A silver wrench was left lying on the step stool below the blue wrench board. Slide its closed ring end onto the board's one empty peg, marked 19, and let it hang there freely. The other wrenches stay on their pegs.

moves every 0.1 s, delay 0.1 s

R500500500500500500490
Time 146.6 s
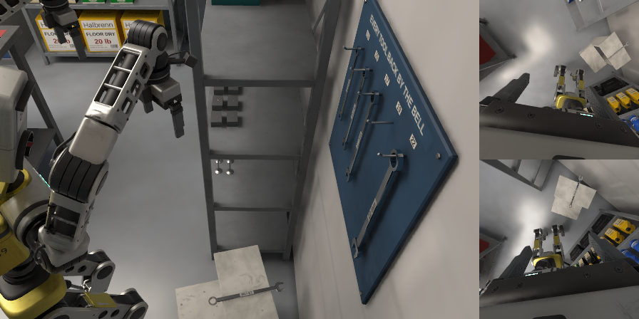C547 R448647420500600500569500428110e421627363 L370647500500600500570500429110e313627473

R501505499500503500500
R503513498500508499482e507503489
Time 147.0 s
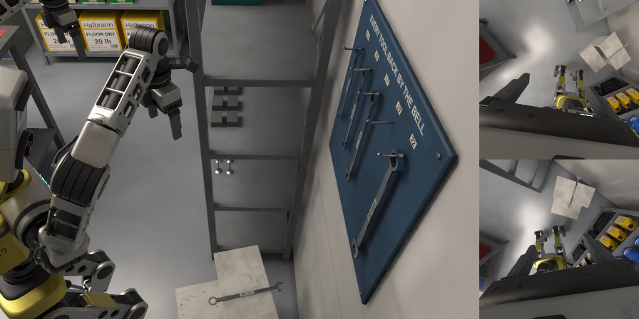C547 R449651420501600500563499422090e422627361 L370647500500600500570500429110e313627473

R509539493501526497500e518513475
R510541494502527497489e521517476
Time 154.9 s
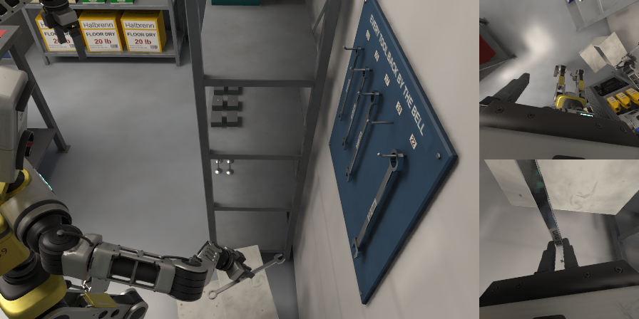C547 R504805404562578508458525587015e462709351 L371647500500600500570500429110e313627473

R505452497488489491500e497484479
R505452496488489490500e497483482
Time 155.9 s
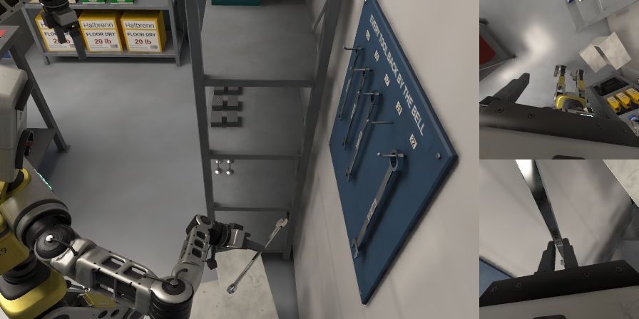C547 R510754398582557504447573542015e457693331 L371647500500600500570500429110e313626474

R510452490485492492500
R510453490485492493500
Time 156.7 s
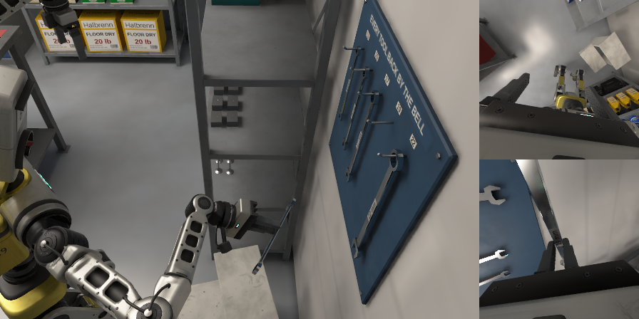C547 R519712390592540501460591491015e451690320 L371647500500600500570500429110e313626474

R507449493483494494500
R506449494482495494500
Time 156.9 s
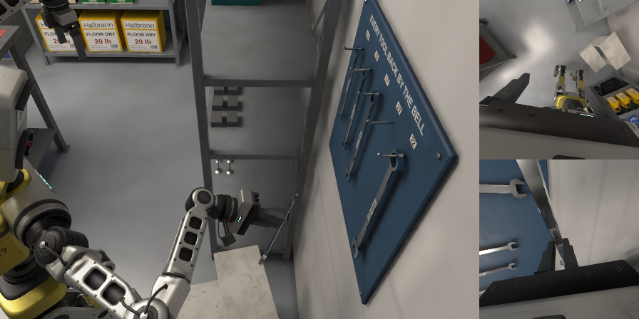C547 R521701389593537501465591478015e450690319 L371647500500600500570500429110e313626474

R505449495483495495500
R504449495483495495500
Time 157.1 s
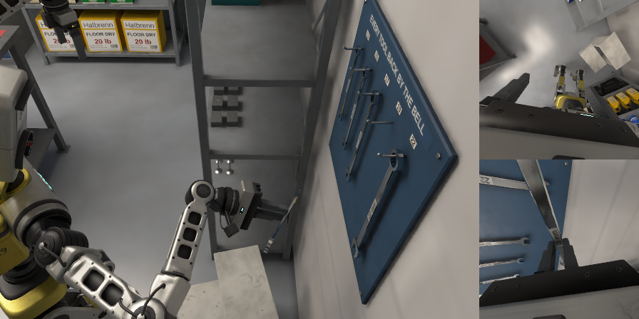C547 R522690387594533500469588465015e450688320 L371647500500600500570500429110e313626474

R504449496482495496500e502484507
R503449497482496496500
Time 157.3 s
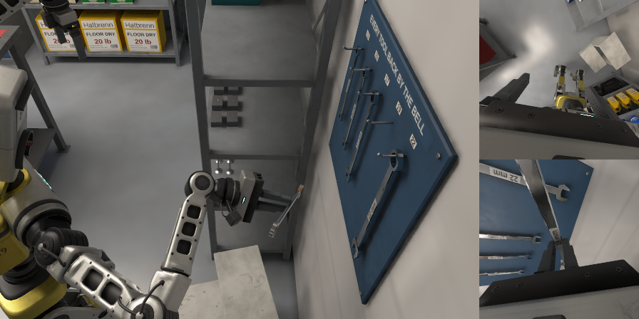C547 R523679386595530500474584453015e451686321 L371647500500600500570500429110e313626474

R502448498483496496500
R501454499484496497500
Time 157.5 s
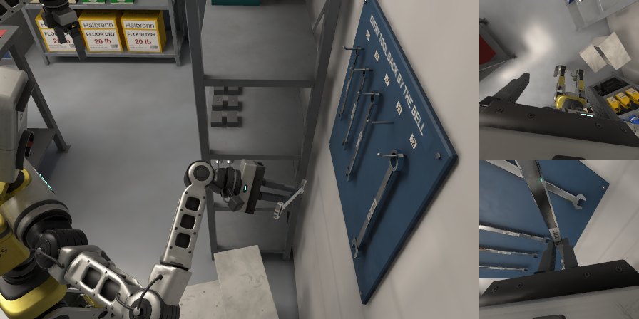C547 R524668385596527499478577441015e451682323 L371647500500600500570500429110e313627473

R500460499486496498500
R500471500490497499500
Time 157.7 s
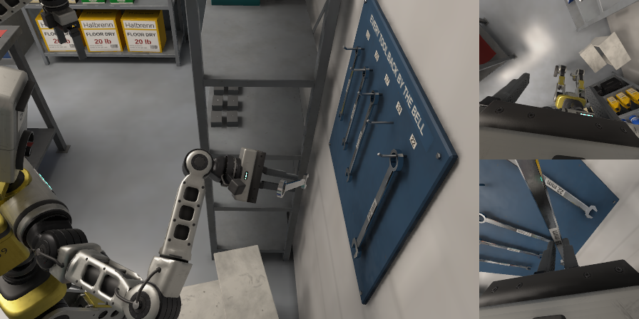C547 R524658385597525499481570431015e452678325 L371647500500600500570500429110e313627473

R500482500494499499500
R500492500497500499500
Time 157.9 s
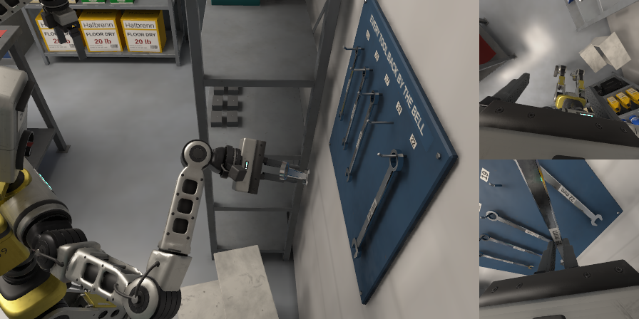C547 R524651385597525500483564425015e452675327 L371647500500600500570500429110e313627473

hold
hold
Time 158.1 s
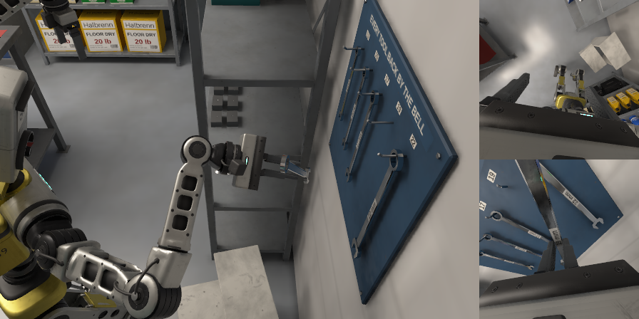C547 R524649385597524499484562423015e452674327 L371647500500600500570500429110e313627473

R502499500497498501500
R505500500493497502500
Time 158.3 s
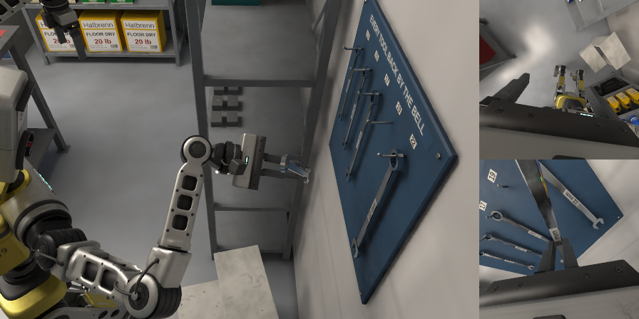C547 R524649385597524499484562423015e452674327 L371647500500600500570500429110e313627473

R509500500489496504500
R512500499487495505500
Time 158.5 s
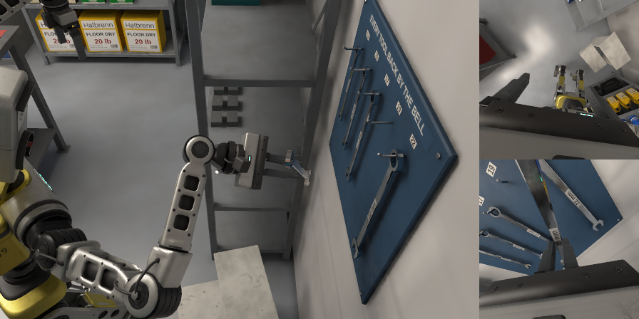C547 R526649385596527500485556419015e452674328 L371647500500600500570500429110e313627473

R513500499485493505500
R513500499484493506500
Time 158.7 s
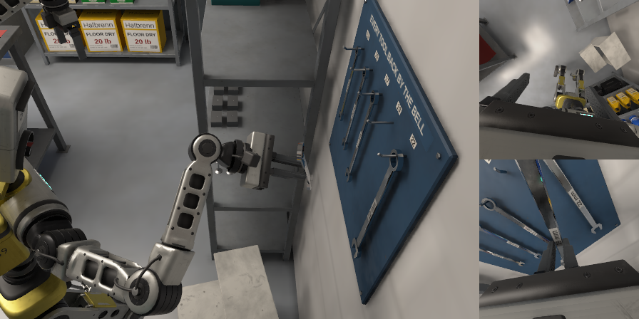C547 R529650385595531501486546413015e453673329 L371647500500600500570500429110e313627473

R514499499484494506500
R514499499484494506500e500488509
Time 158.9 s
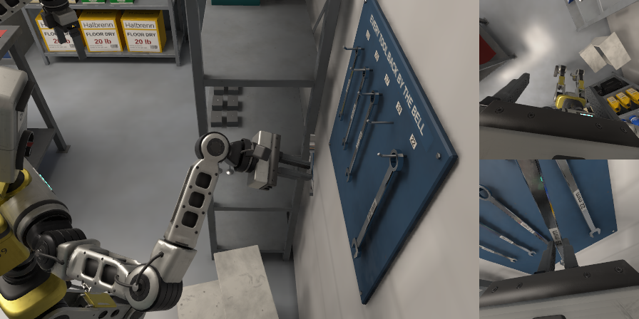C547 R531650385594534502488537408015e453671330 L371647500500600500570500429110e313627473

R515500498484493506500e500487510
R516499498485493505500
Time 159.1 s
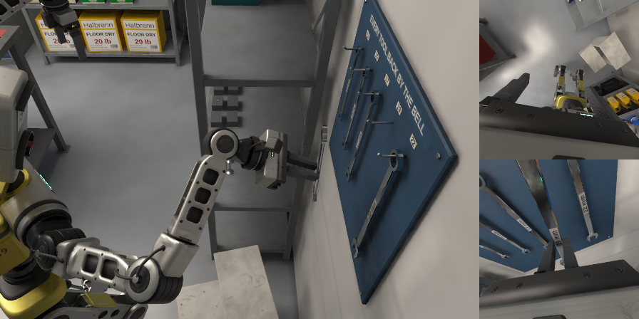C547 R535650384591540502492522403015e453669332 L371647500500600500570500429110e313627473

R517500498486494505500
R518500498487495505500
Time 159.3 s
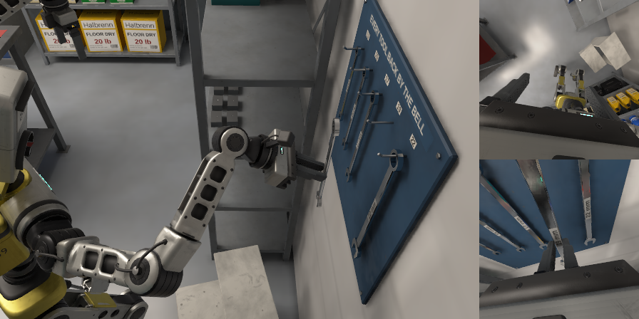C547 R539650384590545502497511401015e453666335 L371647500500600500570500429110e313627473

R520499499492497503500
R522499499497499500500
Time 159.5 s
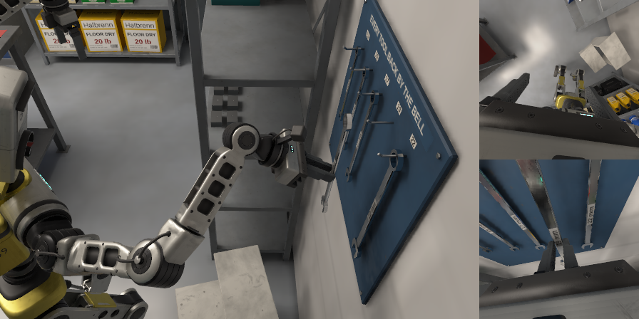C547 R542650384588548501499503400015e454664339 L371647500500600500570500429110e313627473

R520499500499499499500
R517500500
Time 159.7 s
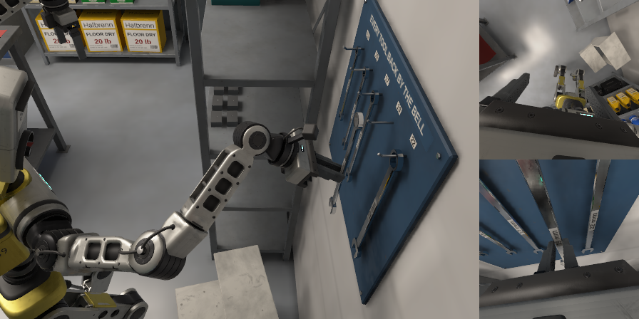C547 R548650383588548500500500400015e454663342 L371647500500600500570500429110e313627473

R516501500
R515502500
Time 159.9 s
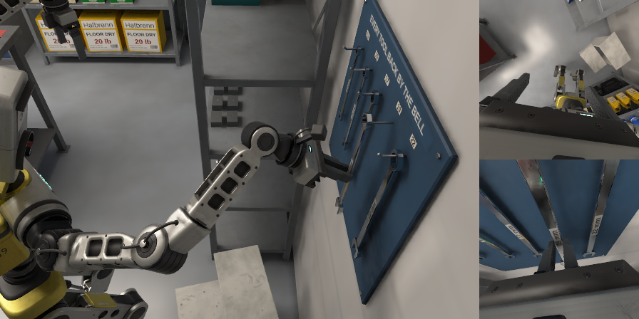C547 R552650384588548501501500400015e455662345 L371647500500600500570500429110e313627473

R514502500
R513502500
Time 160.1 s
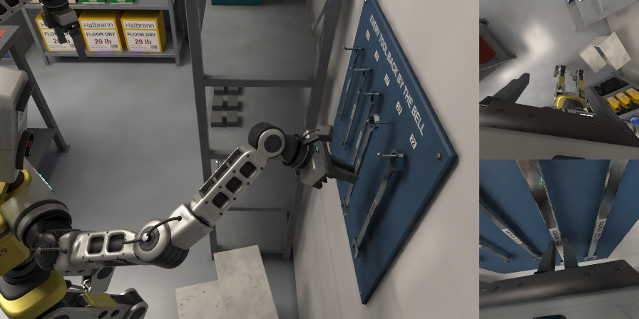C547 R555651384588548501501500400015e456662348 L371647500500600500570500429110e313627473

R509504500
R505505500
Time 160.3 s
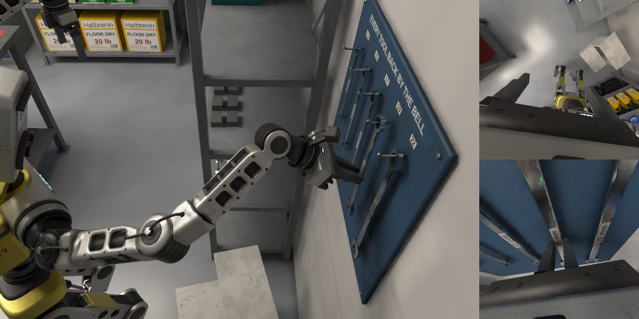C547 R558652384588548501501500400015e456662351 L371647500500600500570500429110e313627473

R502503500
hold
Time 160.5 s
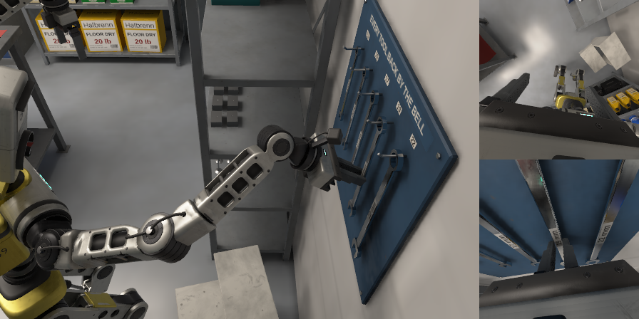C547 R559653384588548501501500400015e456662352 L371647500500600500570500429110e313627473

hold
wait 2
R500500500500500500525
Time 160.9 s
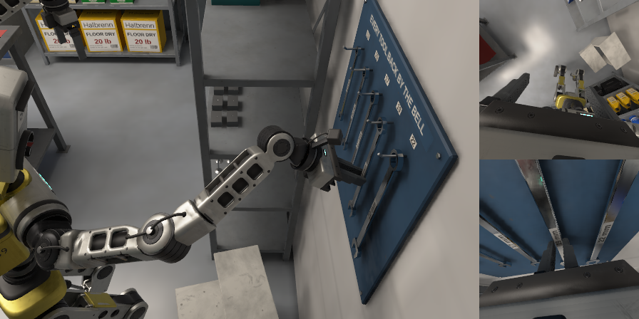C547 R559653384588548501501500400015e457663352 L371647500500600500570500429110e313627473

hold
hold
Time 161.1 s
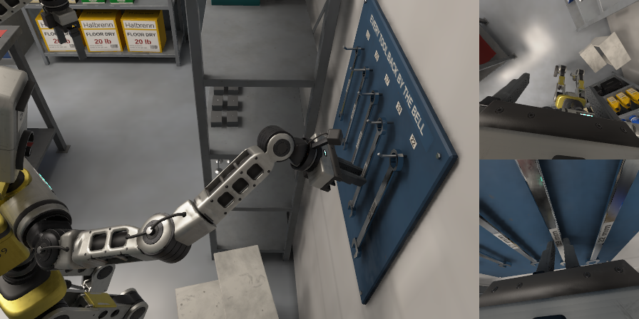C547 R559653384588548501501500400033e457662352 L371647500500600500570500429110e313627473

hold
R496501499
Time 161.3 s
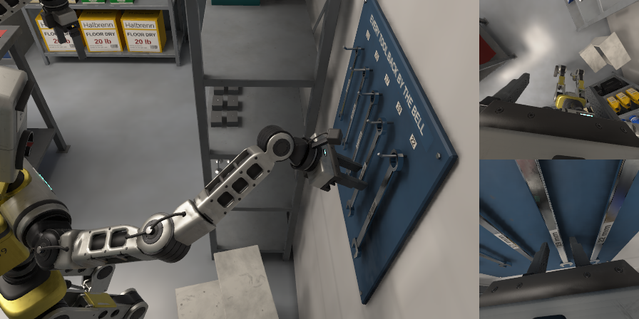C547 R559653384588548501501500400040e457662352 L370647500500600500570500429110e313627473

R487502499
R475502499
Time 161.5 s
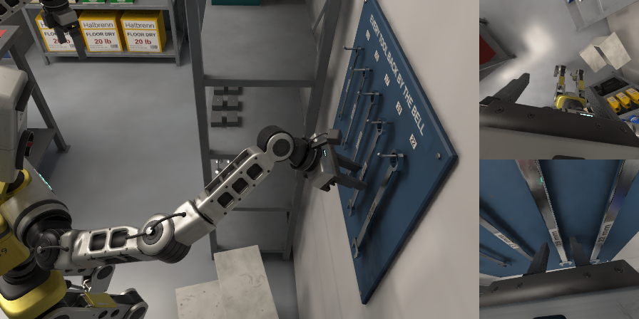C547 R558653384588548501501500400040e456663351 L371647500500600500570500429110e313627473

R462504500
R454505501
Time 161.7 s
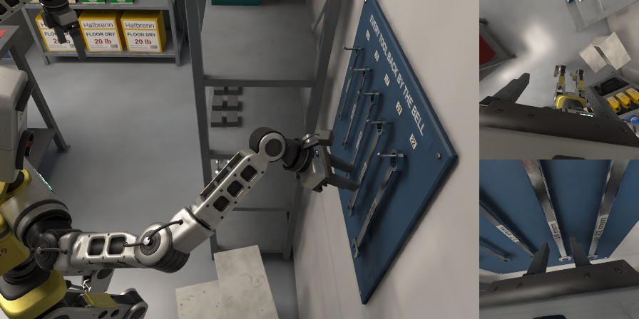C547 R553654384588548501501500400040e456664345 L371647500500600500570500429110e313627473

R450505500
R455505500
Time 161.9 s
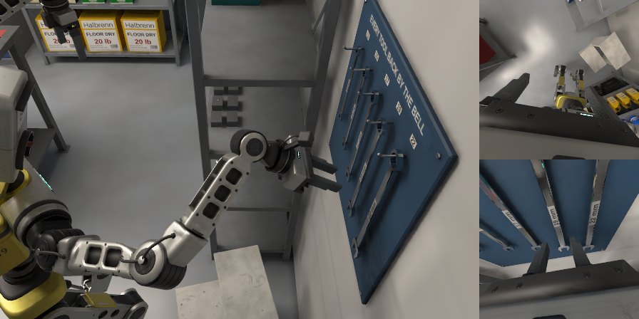C547 R546655384588548501501500400040e454667337 L370647500500600500570500429110e313627473

R467504500
R480502500
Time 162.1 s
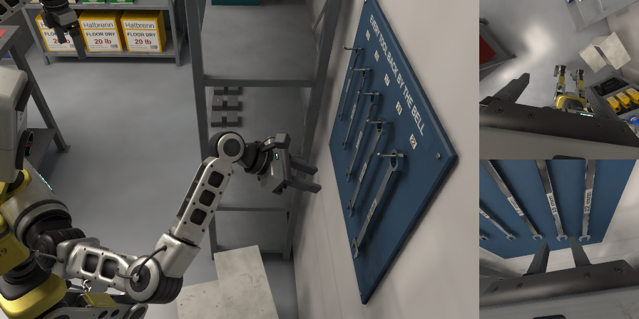C547 R535655384588547501501500400040e453669332 L370647500500600500570500429110e313627473

R492501500
hold
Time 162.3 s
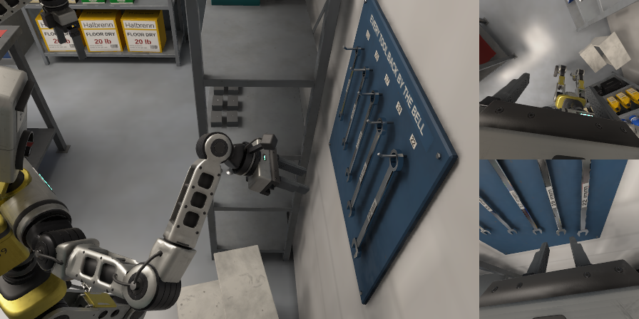C547 R528656383588547501501500400040e452670330 L370647500500600500570500429110e313627473

hold
hold
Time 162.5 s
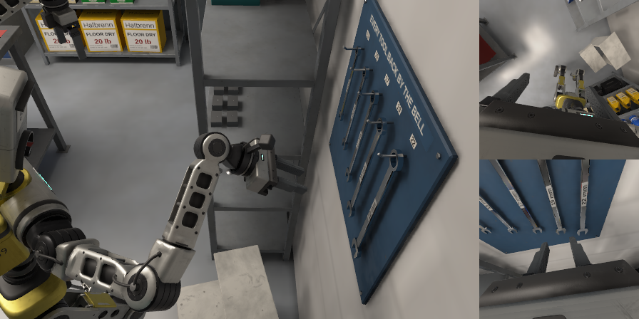C547 R528656383588548501501500400040e452670330 L370647500500600500570500429110e313627473

hold
hold
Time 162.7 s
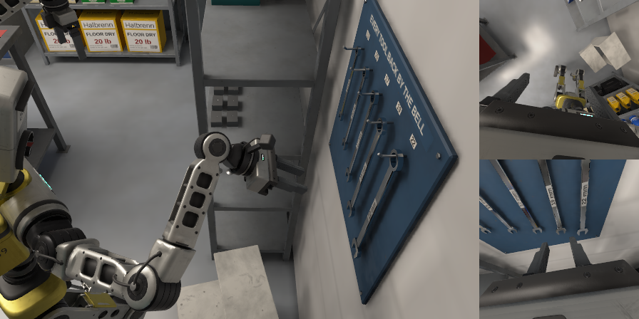C547 R528656383588548501501500400040e452670330 L370647500500600500570500429110e313627473

hold
hold
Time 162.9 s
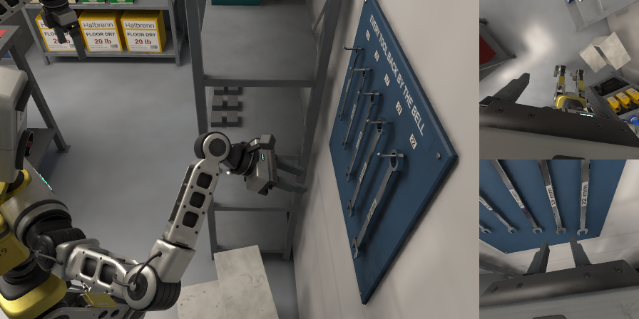C547 R528656383588548501501500400040e452670330 L370647500500600500570500429110e313627473

hold
hold
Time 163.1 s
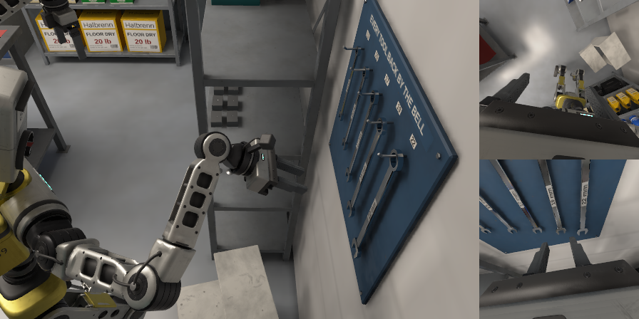C547 R528656383588548501501500400040e452670330 L370647500500600500570500429110e313627473

done
